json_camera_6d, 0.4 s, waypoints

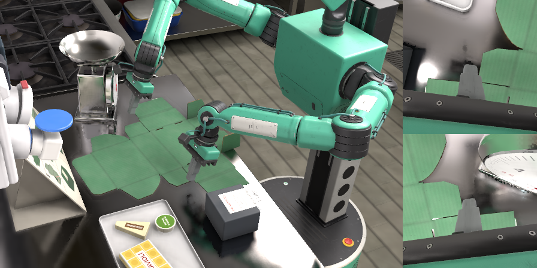R -236 -81 1865, -31 85 43, -54 -53 65, 0. L -30 124 1613, -30 85 43, -54 -52 66, 0. Base. Camera 1115, 5 -80 -60
{"right": {"position": [-0.236, -0.081, 1.865], "rotation": [-0.784, 0.029, -0.621, -0.538, -0.531, 0.655], "gripper": 0.000}, "left": {"position": [-0.030, 0.124, 1.613], "rotation": [-0.785, 0.032, -0.619, -0.541, -0.524, 0.658], "gripper": 0.000}, "base": [0.000, 0.000, 0.000]}

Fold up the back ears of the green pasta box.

{"right": {"position": [-0.237, -0.068, 1.875], "rotation": [-0.784, 0.029, -0.620, -0.538, -0.531, 0.655], "gripper": 0.000}, "left": {"position": [-0.033, 0.137, 1.623], "rotation": [-0.784, 0.032, -0.619, -0.541, -0.524, 0.658], "gripper": 0.000}, "base": [0.000, 0.000, 0.000]}
